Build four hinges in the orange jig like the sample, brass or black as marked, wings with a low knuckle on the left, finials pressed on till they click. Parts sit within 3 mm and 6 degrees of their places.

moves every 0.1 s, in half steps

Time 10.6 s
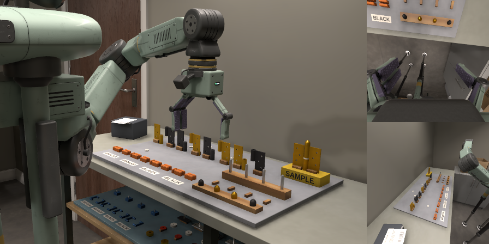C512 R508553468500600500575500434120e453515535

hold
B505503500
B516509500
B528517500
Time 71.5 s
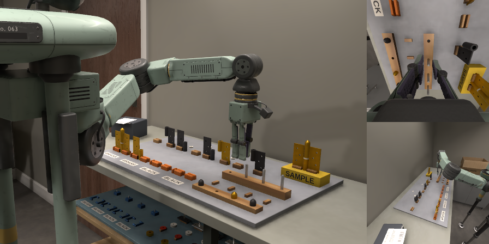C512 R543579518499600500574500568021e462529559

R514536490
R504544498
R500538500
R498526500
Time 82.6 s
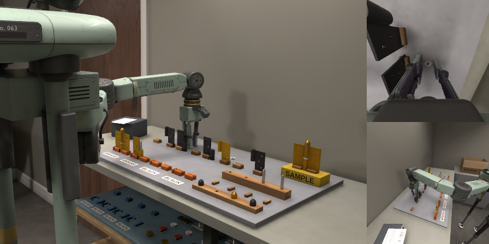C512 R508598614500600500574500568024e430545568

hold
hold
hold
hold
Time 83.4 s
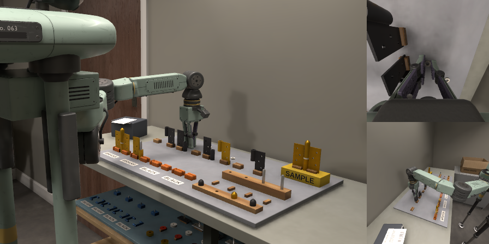C512 R508598614500600500574500568012e430545568

R500462502
R500444498
R498434498
R490436492
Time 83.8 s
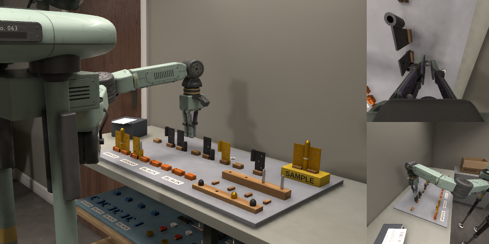C512 R507585614500600500574499568012e431540567

R480438480
R459446463
R441458447
R427472437
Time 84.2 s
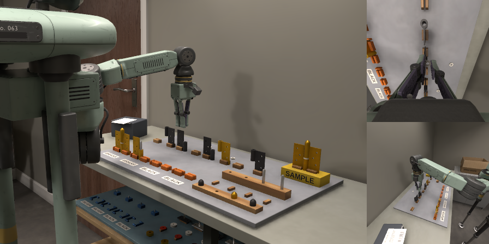C512 R497575604501600501574499567012e421534564

R423484432
R423494432
R423500430
R423506430
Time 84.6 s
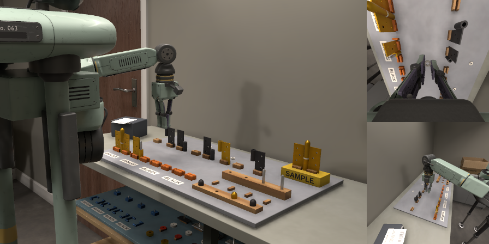C512 R481573589501600501574499567012e401532558

R421508428
R427510435
R435512441
R451514455
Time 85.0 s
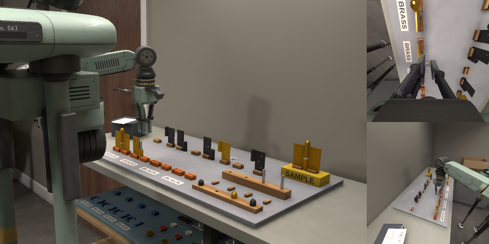C512 R466576576501600501574499568012e383534549

R471514473
R488514488
R496512496
R500508500
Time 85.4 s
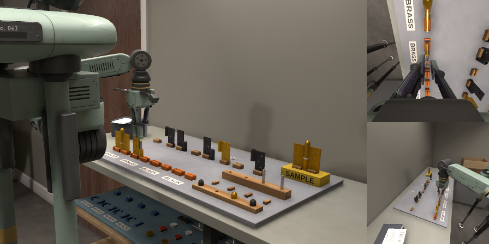C512 R463578573500600500574500568012e379535546

hold
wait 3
R500502500
R498506500
R498508500
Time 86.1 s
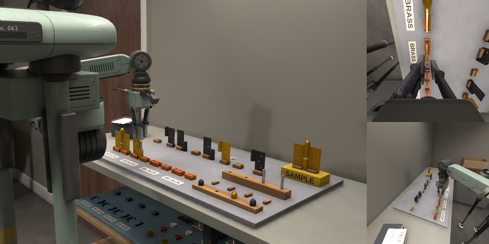C512 R463579573500600500574500568012e379536546

R500510500
R500512500
R500512500
R500512500
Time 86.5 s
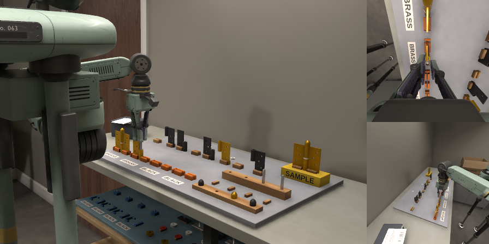C512 R463581573500600500574500568012e378537546

R500510500
R500510500
R500512500
R500512500
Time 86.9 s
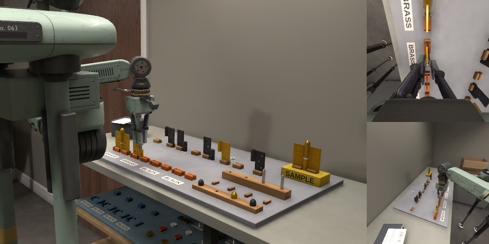C512 R463584573500600500574500568012e378538547

R500512500
R500510500
R500510500
R500512500
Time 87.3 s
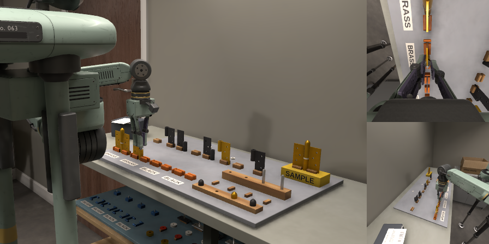C512 R463586573500600500574500568012e378539547

R500512500
R500510498
R500510498
R500508500
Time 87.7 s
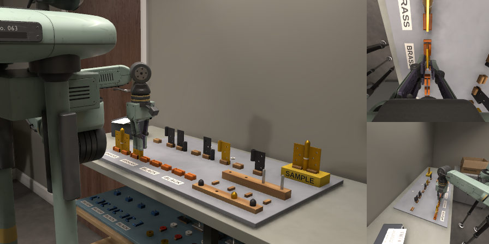C512 R463589573500600500574500568012e377541547

R500504500500500500515
hold
hold
hold
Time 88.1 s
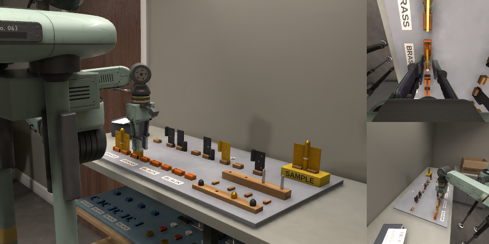C512 R463589573500600500574500568024e377541547

hold
hold
R500480500
R500458500
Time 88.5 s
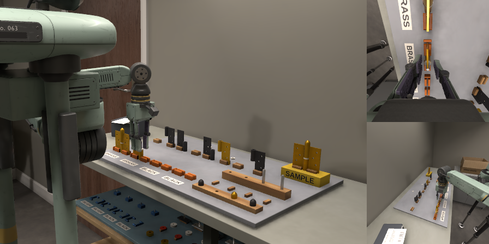C512 R463587573500600500574499568027e377540547

R500448500e508468494
R502446500
R512452500
R528464499
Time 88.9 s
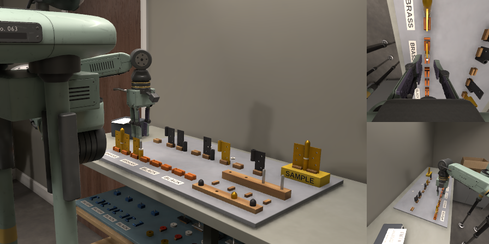C512 R464576573500600500574499568027e380534546

R554476497
R576484495
R588490494
R592494494
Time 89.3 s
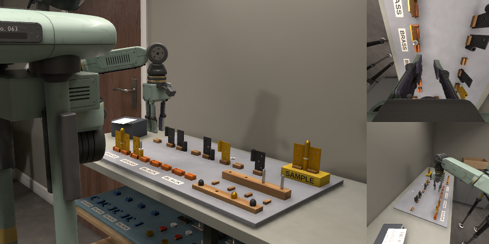C512 R479572572500600500574500568027e393529553

R598498494
R598500494
R598500492
R596502492
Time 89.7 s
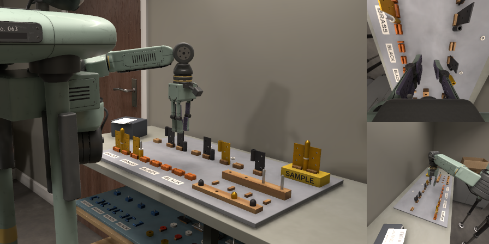C512 R501572571500600500574500568027e413526560

R594504494
R596506494
R592510494
R584512496
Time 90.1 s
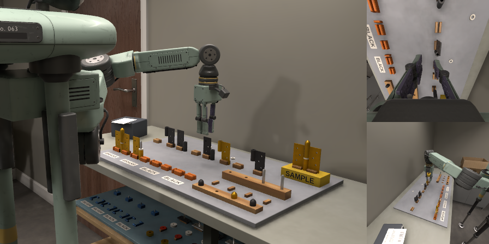C512 R522573569500600500574500568027e433526562

R560518497
R536526499
R516538500
R504546500
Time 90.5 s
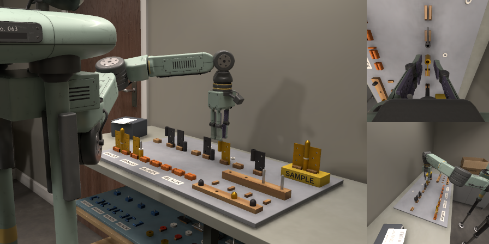C512 R531579569500600500574500568027e442529563

R500542500
R500528500
R498514500
R498504500
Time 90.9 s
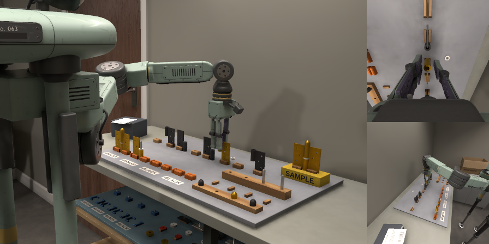C512 R531585569500600500574500568027e441532564

hold
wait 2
R500500500500500500473
hold
hold
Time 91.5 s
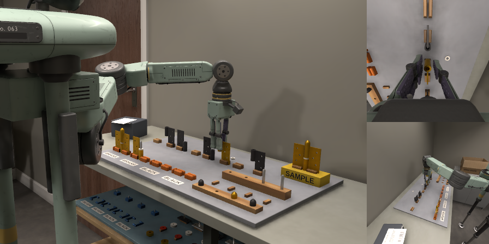C512 R531585569500600500574500568022e441532564

hold
hold
hold
hold
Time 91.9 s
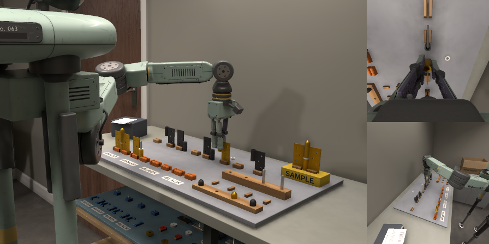C512 R531585569500600500574500568014e441532564

hold
R500492500
R500476500
R500464500
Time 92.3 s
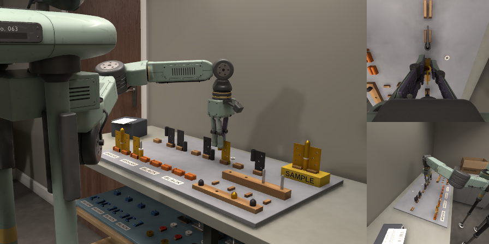C512 R531583569500600500574500568013e441531564

R500458500
R494462500
R482472502
R460480503
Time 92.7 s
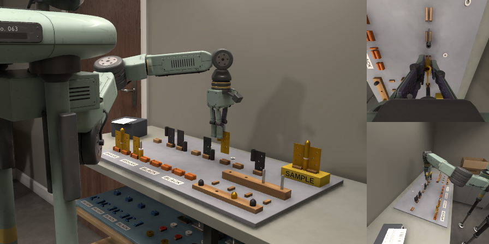C512 R529575569500600500574499568013e440527562

R434484505
R416488506
R406492506
R404494506
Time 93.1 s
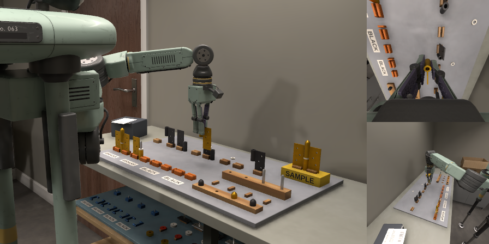C512 R512573570501600501574499568013e422526561

R406494506
R402496508e410500476
R402498508
R404498506
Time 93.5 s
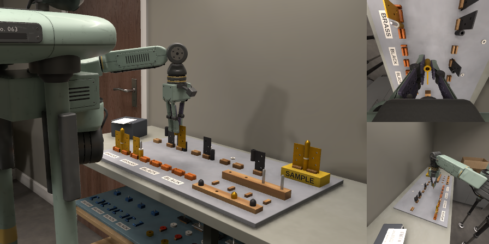C512 R491572572501600501574499568013e403527556

R402498506
R408500506
R412502506
R428504507
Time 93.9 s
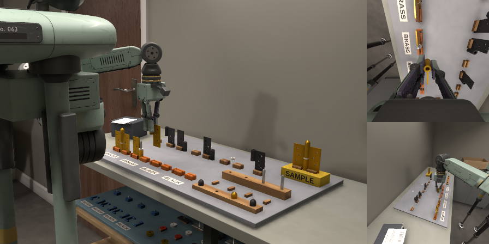C512 R470572573501600501574499568013e385531548

R454506505
R474510501
R492516500
R498514500
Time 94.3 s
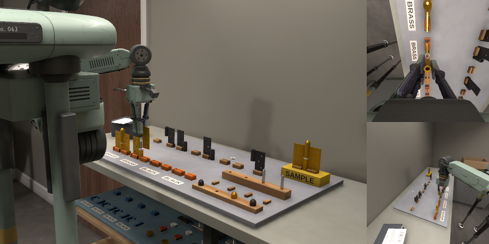C512 R463574573500600500574499568013e379533545

R500508500
hold
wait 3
R500500500
R500504500
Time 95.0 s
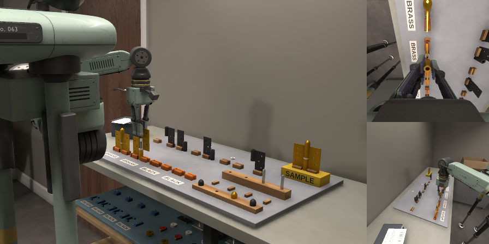C512 R463576573500600500574500568013e379534546

R500508500
R500510500
R500510500
R500510500
